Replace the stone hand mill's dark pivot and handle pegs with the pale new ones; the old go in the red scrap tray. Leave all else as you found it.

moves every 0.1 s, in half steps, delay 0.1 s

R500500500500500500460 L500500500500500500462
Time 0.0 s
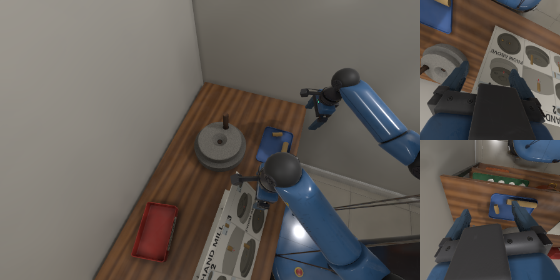C560 R593679376492599510492509401094e637632301 L527660294494599508479507402094e578628231

R488500489495496503460 L499492506505496497500
R468500473485488507460 L496478512513488494500
R444500450474476512500 L491464520520480490500
R419500431464464518500 L488450529526470485500
R406498418459458522460 L481446529527460480500
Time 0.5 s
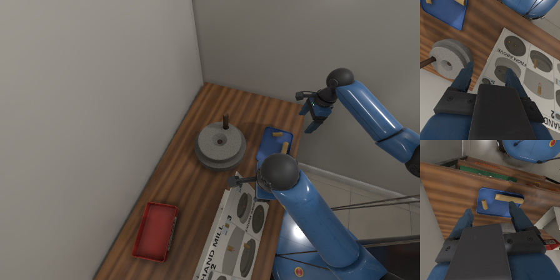C560 R584679367485599494506495400076e636632304 L526654297499598519492519402065e576628231

R401496409458454523500 L473448525525450477500
R401494406459450524500 L468456516518442476500
R401492407460450523500 L464464507511438476500
R403492408464454521500 L461470502507438474500
R405490409467456519500 L458476498505438475500
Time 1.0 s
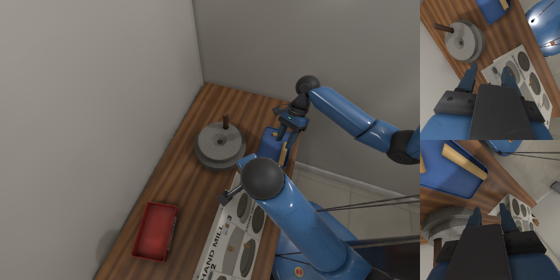C560 R557678342479584450552466422043e628632315 L517641302503593538547532418056e569625233

R408490409469460518500 L459478496505438475500
R410492408471464514500 L456478495505436475500
R413498406473468510500 L452478493506436477500
R420502406475472509500 L451476491508436478500
R444512413479478504500 L450474492509438480500
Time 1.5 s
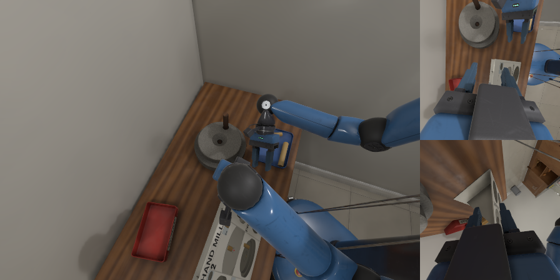C560 R532677316493564424579456456043e609629324 L505635301500590545591519463056e562622234

R471524426486486500500 L447474491511438481500
R490532437492494498500 L448476493512442482500
R497534444 L455478493512450485500
R500532452 L464482492511460491500
R502530458 L473486496508470495500
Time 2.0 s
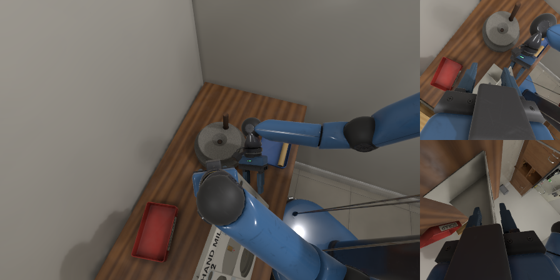C560 R526685298501557417582453468043e597625323 L491629299489585551599503517056e556620233

R500520471 L483492496505482497500
L492496498503494498500
hold
hold
R502500499
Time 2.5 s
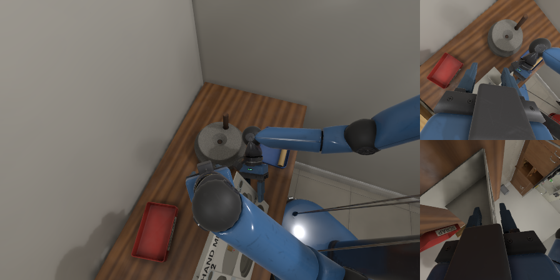C560 R526688293500557418582453468043e598625321 L488627298485584553596500527056e555620233

L503498501
hold
L503498501
L503498501
hold
